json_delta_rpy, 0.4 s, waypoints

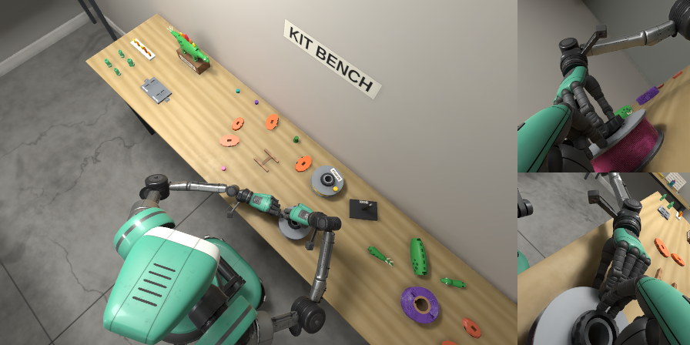R 492 -124 69, 0 0 -100, -19 98 0, 53, tips 15 12 125, 24 80 125, 6 81 125, -10 43 56, -22 41 51. L 463 -46 37, 27 -70 -66, -23 62 -75, 15, tips 15 -28 124, 14 -73 126, 6 -44 74, -10 -40 66, -22 -39 59. Base. Camera 235 -178 1228, 25 26 -93, 70 -72 -1

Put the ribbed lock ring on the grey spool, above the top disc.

{"right": {"position": {"x": 0.5, "y": 0.1, "z": -2.2}, "rotation": {"roll": 0.0, "pitch": 0.2, "yaw": 0.1}, "grip": 0.39, "thumb": {"thumb_x": 2.1, "thumb_y": 31.4, "thumb_z": -6.1}, "index": {"index_x": -2.1, "index_y": -16.5, "index_z": -3.3}, "middle": {"middle_x": 0.0, "middle_y": -15.1, "middle_z": -3.7}, "ring": {"ring_x": -0.5, "ring_y": -0.4, "ring_z": -0.5}, "little": {"little_x": 0.4, "little_y": 0.0, "little_z": 0.0}}, "left": {"position": {"x": 0.9, "y": -1.5, "z": -8.6}, "rotation": {"roll": 0.8, "pitch": 0.7, "yaw": 0.1}, "grip": 0.00, "thumb": {"thumb_x": 0.1, "thumb_y": 0.2, "thumb_z": 0.0}, "index": {"index_x": 2.1, "index_y": 13.7, "index_z": -2.5}, "middle": {"middle_x": 0.0, "middle_y": 0.1, "middle_z": -0.2}, "ring": {"ring_x": 0.0, "ring_y": -0.1, "ring_z": 0.2}, "little": {"little_x": 0.3, "little_y": 0.0, "little_z": 0.0}}, "base": {"forward": 0.3, "left": 0.4, "turn_left": 0.0}}
